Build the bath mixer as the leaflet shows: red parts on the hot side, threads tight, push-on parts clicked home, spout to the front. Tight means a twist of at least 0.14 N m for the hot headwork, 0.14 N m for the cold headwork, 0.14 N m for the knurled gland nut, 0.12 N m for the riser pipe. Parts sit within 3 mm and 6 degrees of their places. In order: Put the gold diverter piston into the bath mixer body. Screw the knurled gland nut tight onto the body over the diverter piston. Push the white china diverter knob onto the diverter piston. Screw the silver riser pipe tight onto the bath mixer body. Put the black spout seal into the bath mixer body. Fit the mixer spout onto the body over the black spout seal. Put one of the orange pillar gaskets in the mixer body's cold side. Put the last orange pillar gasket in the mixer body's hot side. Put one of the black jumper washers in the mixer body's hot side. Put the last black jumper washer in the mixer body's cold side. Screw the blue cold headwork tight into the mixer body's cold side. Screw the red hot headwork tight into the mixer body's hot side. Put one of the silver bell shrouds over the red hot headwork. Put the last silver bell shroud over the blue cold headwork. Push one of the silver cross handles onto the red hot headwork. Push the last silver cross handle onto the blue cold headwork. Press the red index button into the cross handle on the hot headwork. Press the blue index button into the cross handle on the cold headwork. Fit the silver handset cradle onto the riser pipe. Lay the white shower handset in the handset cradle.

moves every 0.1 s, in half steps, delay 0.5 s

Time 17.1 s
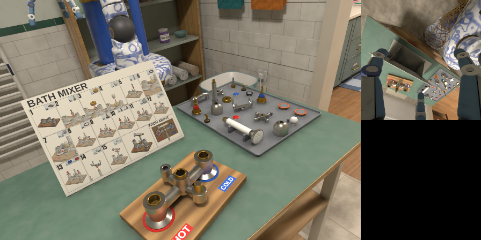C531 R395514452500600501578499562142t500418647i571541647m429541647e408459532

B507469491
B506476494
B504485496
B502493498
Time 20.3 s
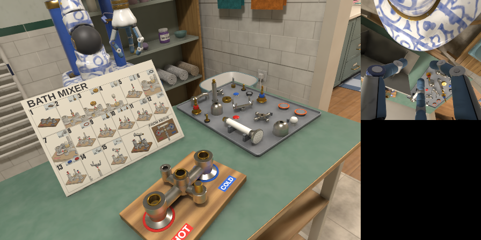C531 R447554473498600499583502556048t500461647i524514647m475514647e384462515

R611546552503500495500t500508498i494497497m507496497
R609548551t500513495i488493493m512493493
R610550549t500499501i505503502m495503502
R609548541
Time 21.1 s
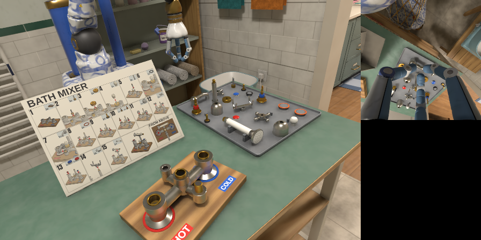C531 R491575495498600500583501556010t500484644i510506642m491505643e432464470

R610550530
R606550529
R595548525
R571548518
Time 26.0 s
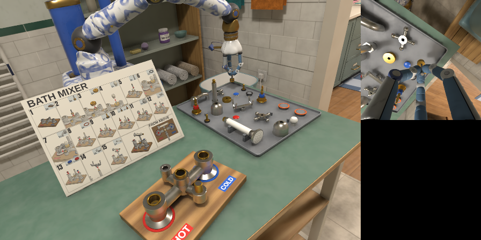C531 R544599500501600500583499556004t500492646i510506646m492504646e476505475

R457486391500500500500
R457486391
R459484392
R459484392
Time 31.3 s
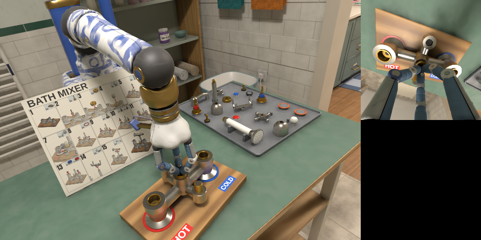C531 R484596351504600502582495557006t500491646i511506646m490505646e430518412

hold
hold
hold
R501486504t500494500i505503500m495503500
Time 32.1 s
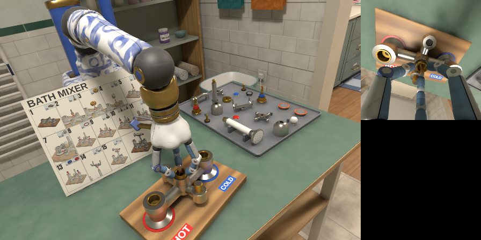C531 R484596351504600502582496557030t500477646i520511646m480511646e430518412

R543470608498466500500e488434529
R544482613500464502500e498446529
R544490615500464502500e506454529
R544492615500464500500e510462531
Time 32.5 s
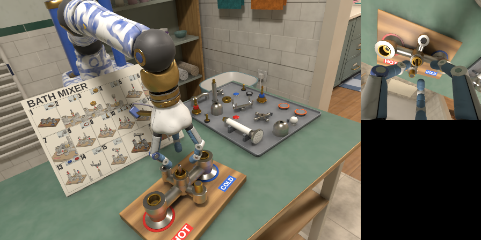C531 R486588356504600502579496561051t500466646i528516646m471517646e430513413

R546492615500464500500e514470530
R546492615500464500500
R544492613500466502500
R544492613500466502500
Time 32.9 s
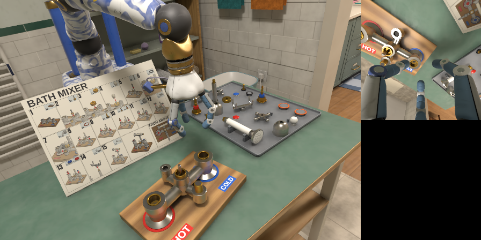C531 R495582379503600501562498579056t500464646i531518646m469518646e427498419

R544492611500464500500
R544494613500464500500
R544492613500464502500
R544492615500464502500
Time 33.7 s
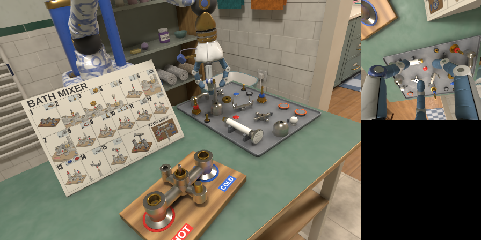C531 R515579428502600500513500599056t500464646i531518646m469518646e437487433

R541520608500468500500
R535540591500472500500
R526556566500478500500
R517570541502486500500
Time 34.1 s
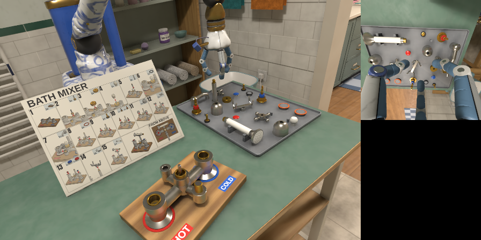C531 R525577453500600499486501599056t500464646i531518646m469518646e447487441

R509580523502492498500
R504584511
R501584504
R500580498
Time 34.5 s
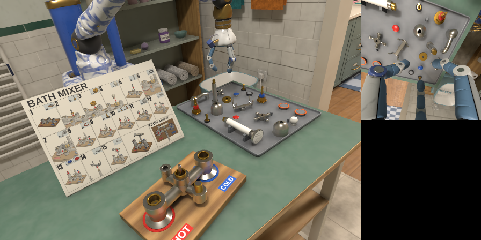C531 R533583474499600499464500593056t500464646i531518646m469518646e459494449

R500566498
R500542500
R498518500
hold
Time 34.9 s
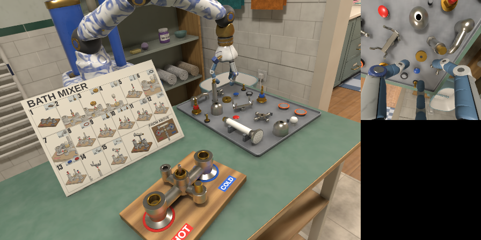C531 R535600479499600500459500591056t500464646i531518646m469518646e466503451

hold
hold
hold
hold
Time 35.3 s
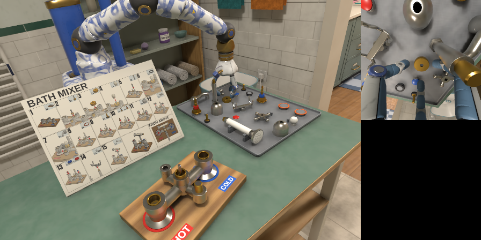C531 R535613479499600500459500591056t500464646i531518646m469518646e470510451

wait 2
R500514500
R498528502
R498530502500498502500e508524498
R498526500e505522495
R500514500500500500500
R500504500
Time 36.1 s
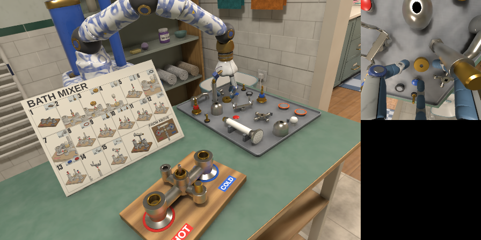C531 R535613479500600500459500591056t500464646i531518646m469518646e470510451

hold
Rt500502500i498499500m502499500
Rt500504500i496498500m504498500
hold
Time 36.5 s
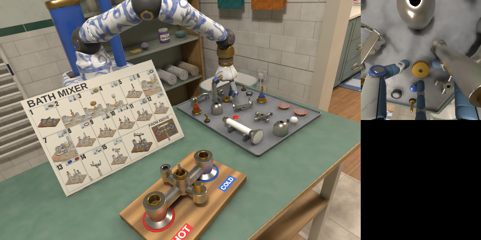C531 R535619479499600500458499591056t500464646i531518646m469518646e472514451

Rt500504500i496498500m504498500
Rt500504500i496498500m504498500
Rt500504500i496498500m504498500
Rt500504500i496498500m504498500
Rt500504500i496498500m504498500
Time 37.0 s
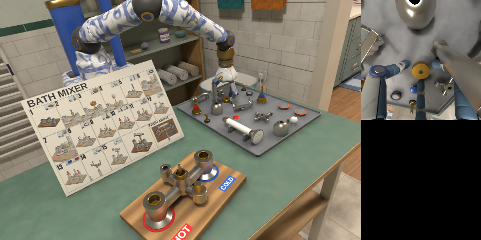C531 R535619479499600500458500591053t500466646i530517646m470517646e472515451

Rt500504500i496498500m504498500
Rt500499500i496498500m504498500
Ri501500500m501499500
Rt500504499i495497498m504497498
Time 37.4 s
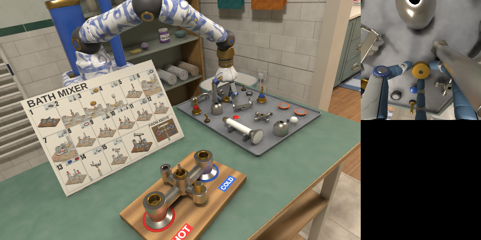C531 R535619479499600500458500591042t500471646i525515646m475515646e472515451

Rt500509497i490494495m510494495
Rt500511497i488493495m511494495
R500498500t500507497i491494496m509495496
Rt500507498m508496497
hold
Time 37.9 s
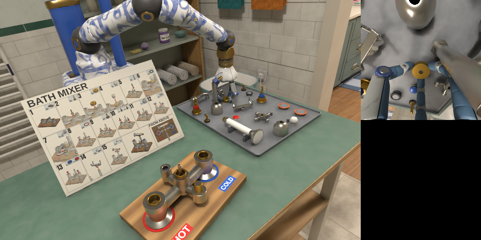C531 R535619479499600500458500591037t500473646i522513647m478513647e472515451

R500498500
R500496500
R500484500
R498470500
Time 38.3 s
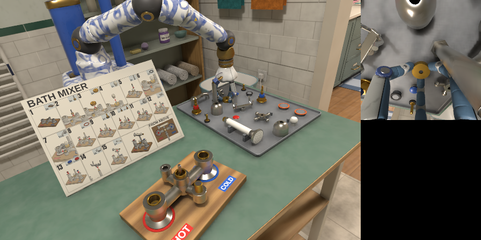C531 R535619479499600500458500591033t500475646i521513646m479512646e472515451

R498466500
R500470500
R500482500t500509497i489493496m511495496
Rt500510496i488492495m512495495
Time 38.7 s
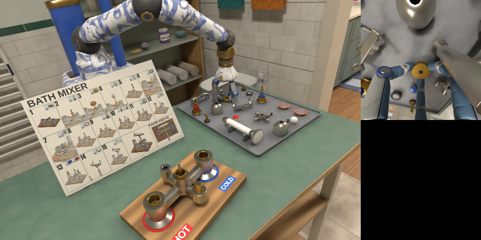C531 R535619479499600500458500591034t500475646i521513646m479512646e472514451

Ri487492494m512494495
Rt500510496
R500494500
R500472500i487491494m512494495
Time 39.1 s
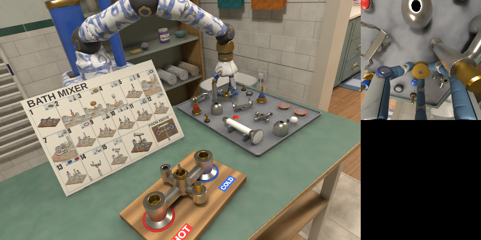C531 R535613479499600500458500591034t500475646i521513646m479512646e470510451

R500446500
R498418500
R497398496
R492392483
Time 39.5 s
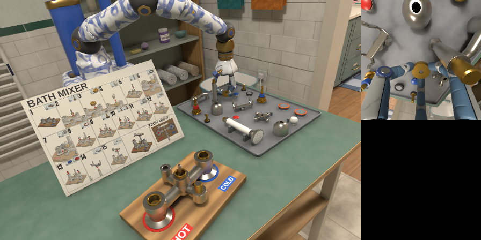C531 R535612479499600500458500591033t500475646i521513646m480512646e470510451

R487398468500502500500e460454486
R478418441
R469442419500504502500
R464470405
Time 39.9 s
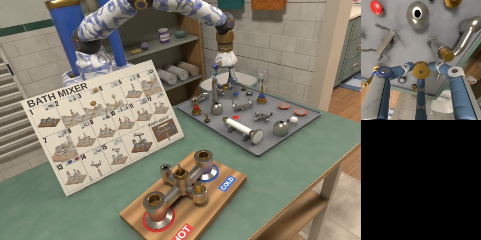C531 R535601479500600500458500591033t500475646i521513646m480512646e467504451

R461490400500504502500
R460502396498504502500
R460506394498504502500
R460506394500504500500
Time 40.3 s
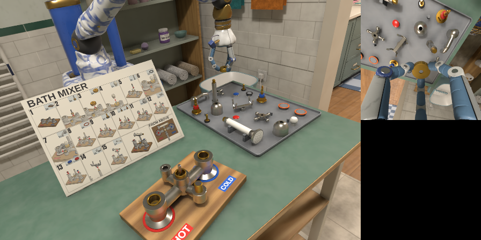C531 R532580472500600500459500591033t500475646i521513646m480512646e458493448

R460506396500504500500e457506458
R458506396498504500500e459510460
R460508396498504500500
R460506398500504500500
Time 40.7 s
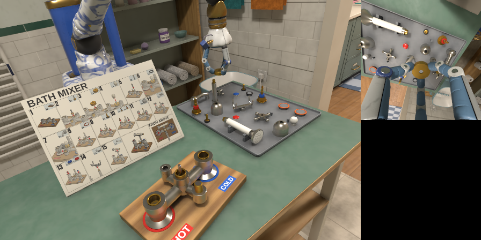C531 R524576451499600500462500593033t500475646i521513646m480512646e447490440

R460506396500506502500
R460506396
R460506398498504500500
R458506396498504500500
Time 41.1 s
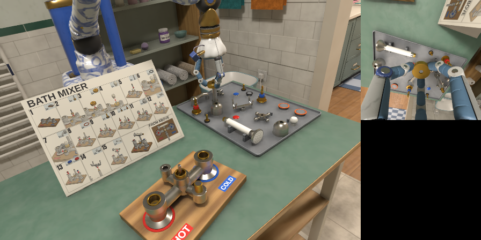C531 R514578428499600500465500594033t500475646i521513646m480512646e438491431

R458506396498504500500
R460508396498504500500
R460508396498504500500
R460508396498506500500
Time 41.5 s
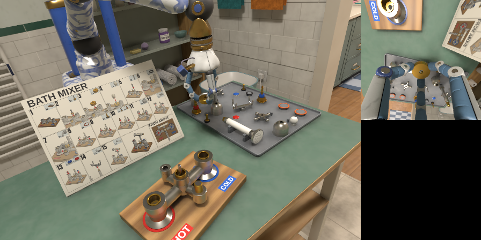C531 R506580406499600501468499595033t500475646i521513646m480512646e431494424

R460508396
R460512398498504500500
R464518407498504500500
R477530437t500510496i486492494m511495496
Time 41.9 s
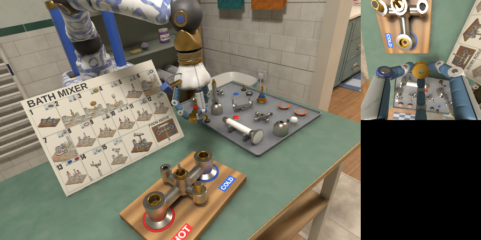C531 R497581383499600501471499596033t500475646i521513646m480512646e427500418

R490536469
R498524490
R500508500
hold
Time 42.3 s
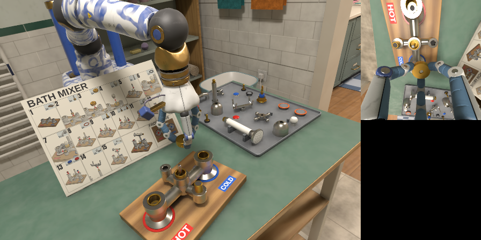C531 R488583360499600501474499597033t500475646i521513646m480512646e428511413

hold
R500504500507500494500
R500510500512500489500
R500514498511500492500
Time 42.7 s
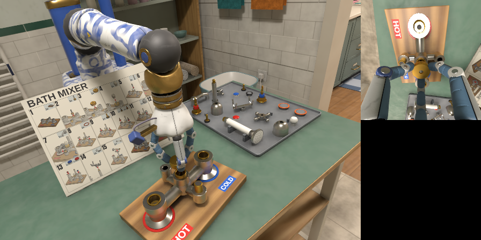C531 R484589352498600501475499597033t500476646i521514646m480512646e431520412

R500516500
R500514502
R498514500
R500518500
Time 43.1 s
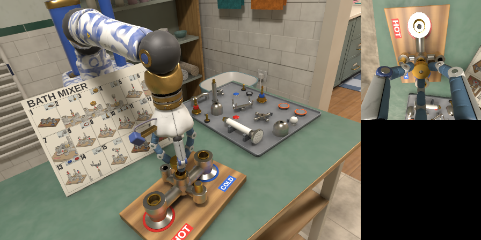C531 R484590352500600502475498597033t500476646i521514646m480512646e431520411

R500520500
R500516500
R500508500
hold
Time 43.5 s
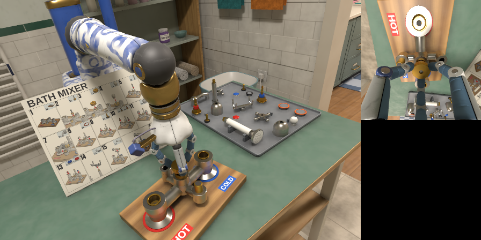C531 R485593352504600507475494597033t500476646i521514646m480512646e431524410

Ri487490494m512495495
hold
hold
R500504500500526500500
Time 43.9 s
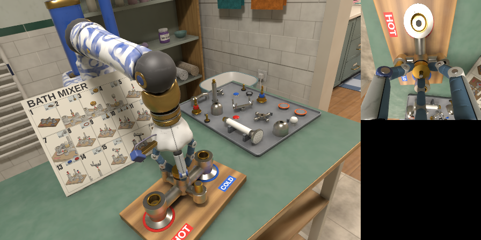C531 R484597352504600507475494597033t500476646i521514646m480513646e431526410

R500504500500554500500e481492496
R498504500500580498500
R498504502500600498500
R498504502502608500500i487492494m511494495
R498504502502610500500
R498502502502612498500
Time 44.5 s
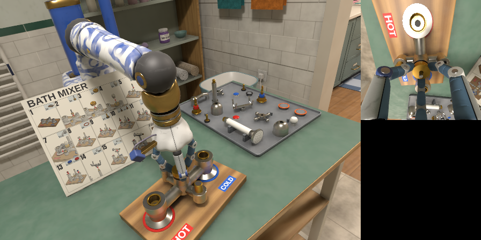C531 R485597352504600506482495598033t500476646i521513646m480513646e430525410

R499502504500612498500
R501502504500610500500
R501502504502610500500
R501502504502610500500e517488511
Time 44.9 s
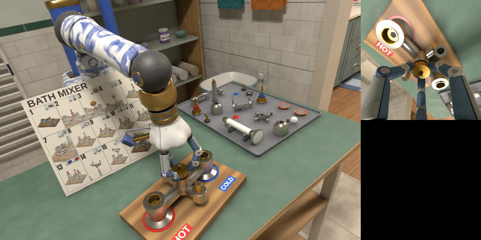C531 R484597352507600502548495588033t500476646i521513646m480513646e426520410

R501500504502610500500
R503500504500610500500
R503500504500610500500
R503500504500610498500
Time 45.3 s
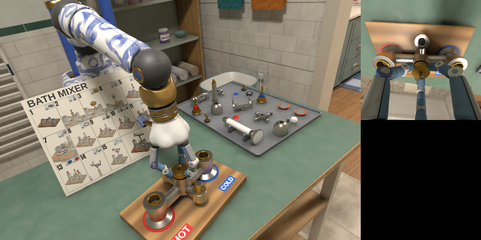C531 R484597352506600495599495514033t500476646i521513646m480513646e428512413

R505500503500610498500
R505500503502608500500i488492495m512492495
R505500503502608500500
R504500501502610500500
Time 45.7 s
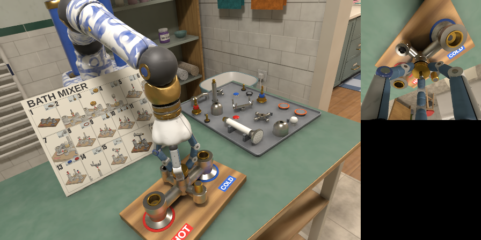C531 R484597352501600492583495445033t500476646i521513646m480513646e431511415

R504500501500610500500
R504500501500610500500
R504500501500610498500
R504500499500610498500
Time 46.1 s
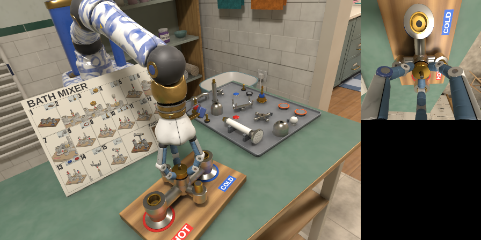C531 R484597352496600494517494402033t500476646i521513646m480514646e438512417

R502500500500610498500
R502500500502610498500
R502498500502610498500
R502500500500610498500
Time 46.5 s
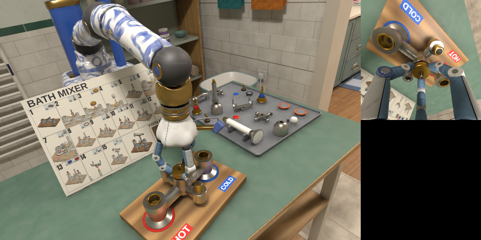C531 R484597352492600499439494421033t500476646i521514646m479513646e443519418

R502500500500604500500t500507497i490493496m509494496
R500498500502588500500t500502499i496498499m503498499
R500500500502566500500t500499500i500501500m499500500
R500500500500538498500t500499500i500501500m498501500
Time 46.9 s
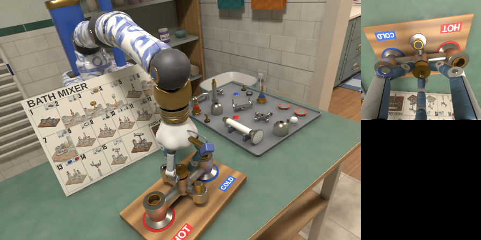C531 R485597352494600505401495491033t500476646i521514646m480513646e444525417

Rt500498500i501501500m498501500
Rt500498500i501501500m497501500
Rt500494500i504503499m494503500
R500498500i505503499m494502500
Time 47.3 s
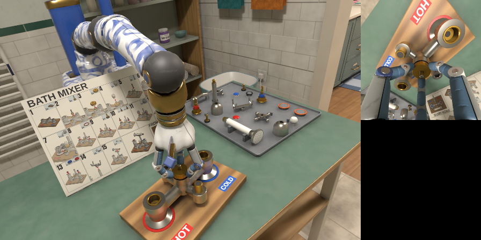C531 R485597352499600508421494562034t500476646i522513646m480513646e444526416

Ri504502500
Rt500498500
R500500500500480500500
R500500500500454498500i500499500m499500500e493500497
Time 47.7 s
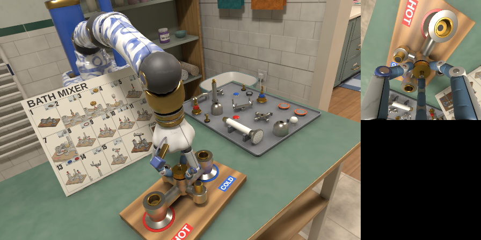C531 R485597352501600508433495574038t500474646i524515647m478515646e443524417

R500500500499426494500
R498500500496404493500
R500500502497394495500
R500498500497390495500
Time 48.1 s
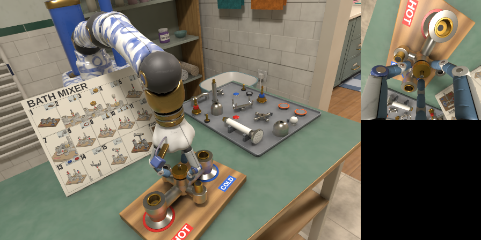C531 R485597352501600508433495574049t500468646i529517646m472517646e443524417

R500500500499390494500
R498498500499390494500
R498500500499390494500
R500500500499390494500
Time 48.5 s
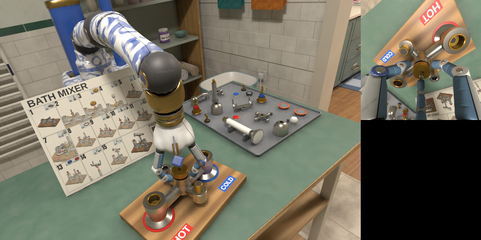C531 R485598352501600507405498530050t500468646i529517646m472517646e442522416

R500500500499390494500e487502495
R500500500499390494500
R498498500497390495500
R500498500497390496500
